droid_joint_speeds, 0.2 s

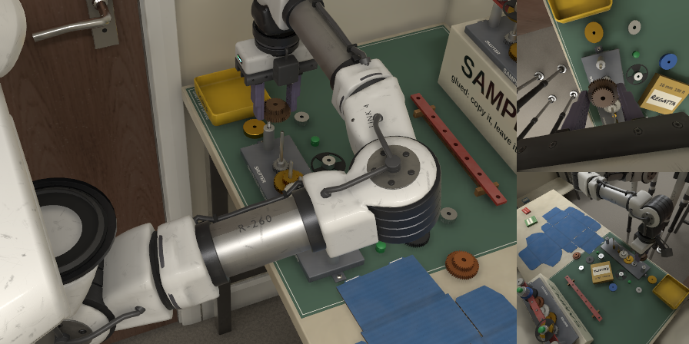R joints 17 103 -82 107 105 -95 3, 611 287 130, 0 -2 -100, 100 -3 0, 43. Torso joints 577. Base. Camera 246 -487 908, 27 62 -74, 92 -39 1

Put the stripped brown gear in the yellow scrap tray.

[-0.66, -0.05, -0.21, -0.53, -0.13, 0.06, 0.10, 0.70, 0.003, 0.000, 0.000, 0.00]
